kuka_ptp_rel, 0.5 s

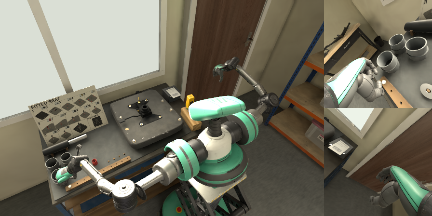R joints 91 84 -43 112 -106 92 -152, 496 -418 1053, 2 -14 -99, 99 -13 4, 55, tips 15 12 125, 21 82 126, 4 82 126, -13 83 122, -28 85 109. L joints 64 108 -65 91 64 -57 70, 392 724 844, 1 4 -100, -34 -94 -4, 10, tips 17 -29 107, 18 -65 108, 6 -44 74, -10 -40 66, -21 -39 59. Torso joints 150. Base. Camera -296 558 1914, 60 -38 -71, -52 -85 2

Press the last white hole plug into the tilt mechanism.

R: GRIP(55.6)
L: PTP_REL {A1 -2.31, A2 -3.03, A3 -3.17, A4 -3.31, A5 -2.58, A6 1.98, A7 6.10}
L: GRIP(9.8)
